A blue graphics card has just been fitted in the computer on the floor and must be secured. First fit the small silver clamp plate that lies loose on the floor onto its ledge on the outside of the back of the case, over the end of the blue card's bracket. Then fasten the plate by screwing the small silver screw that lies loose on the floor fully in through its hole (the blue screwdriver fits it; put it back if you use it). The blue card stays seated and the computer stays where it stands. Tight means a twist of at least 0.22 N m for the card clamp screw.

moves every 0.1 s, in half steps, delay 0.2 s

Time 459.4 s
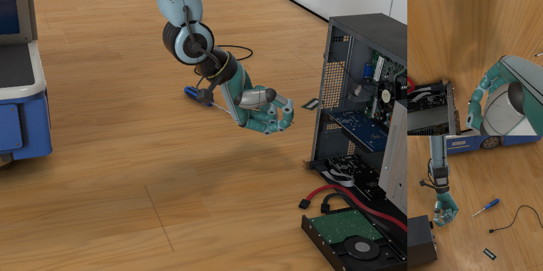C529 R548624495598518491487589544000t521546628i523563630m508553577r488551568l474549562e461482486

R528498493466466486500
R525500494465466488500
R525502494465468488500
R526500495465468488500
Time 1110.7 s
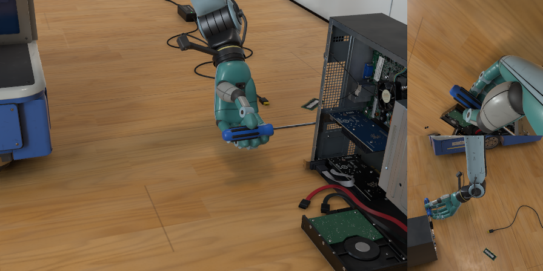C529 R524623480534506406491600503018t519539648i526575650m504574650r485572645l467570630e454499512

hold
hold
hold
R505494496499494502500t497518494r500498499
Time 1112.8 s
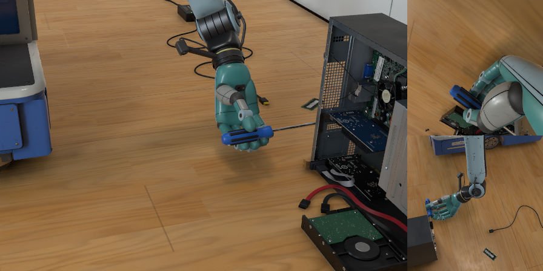C529 R524624480535510407495599509018t519538648i525575650m504574650r485572644l467570630e454498511

R504478505523504516500
R504470512508510521500
R503474514492510516500
R504486512479508508500
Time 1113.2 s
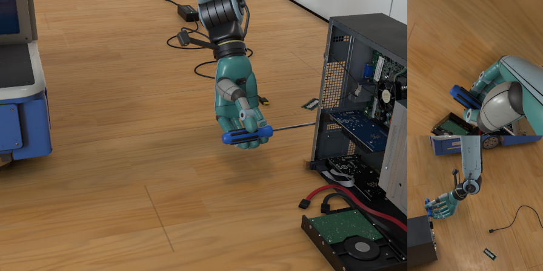C529 R524623480533524409487597521018t519538648i525575650m505574650r485572645l467570630e460486509

R504498509469502497500
R504504505466500491500
R503510499475496487500
R503512495486494484500
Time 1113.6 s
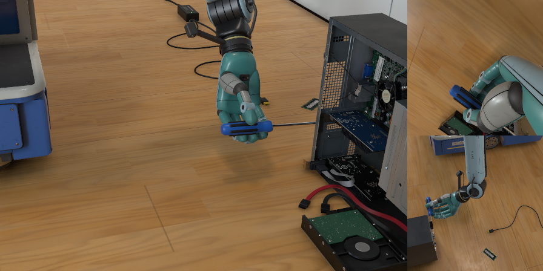C529 R524621481529516406485598512018t519538648i526575650m505573650r485572645l467570630e459491511

Rt498519493
R503506499
hold
hold
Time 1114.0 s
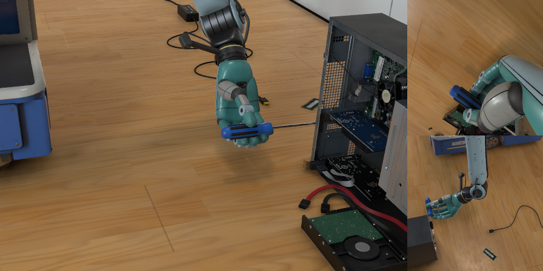C529 R524622480532506405492600503018t519539648i526575650m505574650r485572645l467570630e454500512

hold
R504500509501504498500
R503502514504510498500
R503500514512510500500
R504496509524506503500
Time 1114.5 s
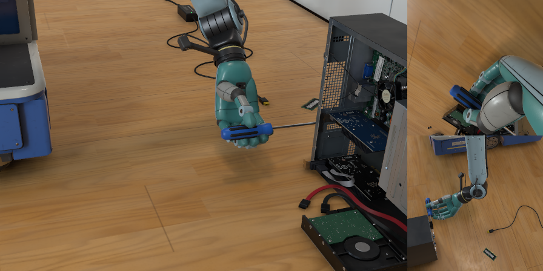C529 R524623481532506405492600503018t519539648i526575650m505574650r485572645l467570630e453501512

R504490505532502506500
R504488500535498508500
R506486487527490510500
R507486474514480508500e517442476
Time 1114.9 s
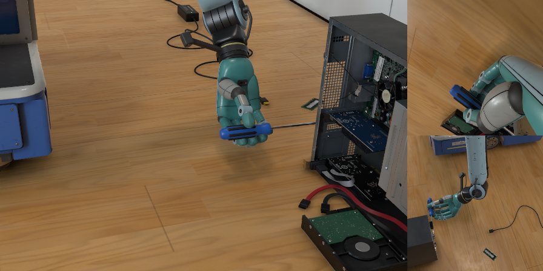C529 R524623482528517406491599515018t519539648i526575650m505574650r485572645l467570630e458492512

R509492475495480504500
R508498484480486497500
R506504494470494491500
R503506502467500489500
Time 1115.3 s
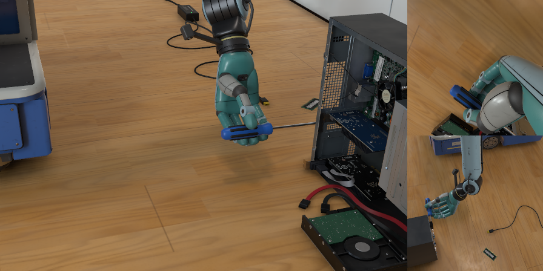C529 R524622480534525409486597521018t519539648i526575650m505574650r485573645l467570630e460486509

R501506517475510487500
R500506531487518490500
R500502531505518496500
R502498520521512501500
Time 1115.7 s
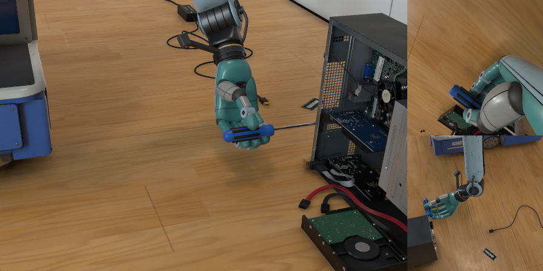C529 R524623479535508407491599505018t519539648i526575650m505574650r485572645l467570630e454499512

R504492509530506504500
R504490500534500507500
R507488485527490510500
R507488474513480510500
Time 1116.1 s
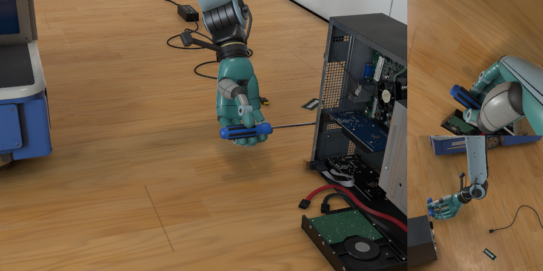C529 R524623482528517406491599515018t519539648i526575650m505574650r485573645l467570630e457493511

R507490476495480504500
R507496485480486497500
R506502494470494491500
R504506500468498487500
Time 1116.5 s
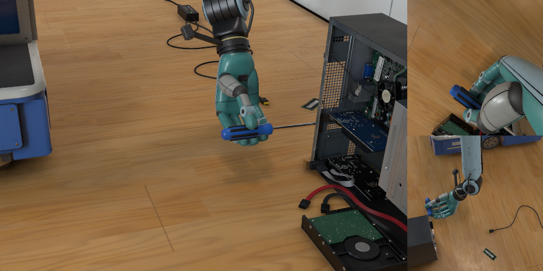C529 R524622479535523409485597519018t519539648i526575650m505574650r485573645l467570630e459487509

R504506509474504489500
R501504517485508491500
hold
R503500511498506496500
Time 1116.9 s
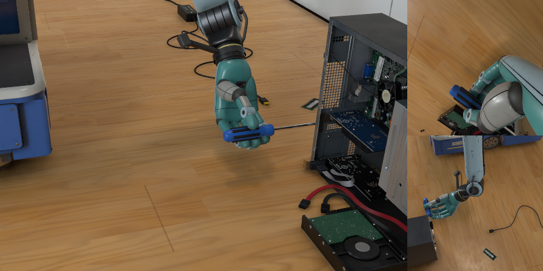C529 R525622479536508407490599505018t519539648i526575650m505574650r485573645l467570630e454499511

hold
hold
hold
R503498502
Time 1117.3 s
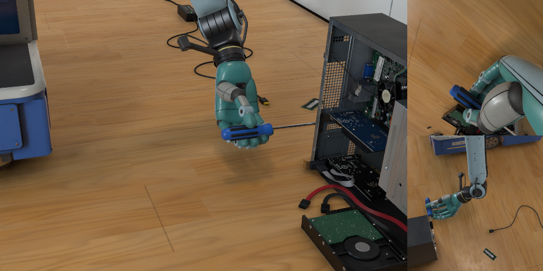C529 R524623480533506406492600503018t519539648i526575650m505574650r485573645l467570630e453501512

R503498502500498500500
R504492498500496504500
R504488493499494509500
R504484493509494512500
R505486496520496513500
